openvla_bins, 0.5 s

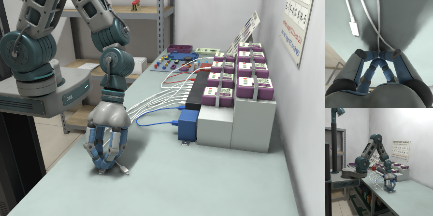R -154 141 743, -15 99 4, 58 12 -81, 5, tips 0 -14 159, 14 0 159, 0 10 157, -10 0 157. Base. Camera 1276, -1 -90 -44

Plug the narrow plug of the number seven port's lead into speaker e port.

128 128 128 130 124 137 42 128 113 131 149 128 133 128 148 133 108 128 133 128 128 128
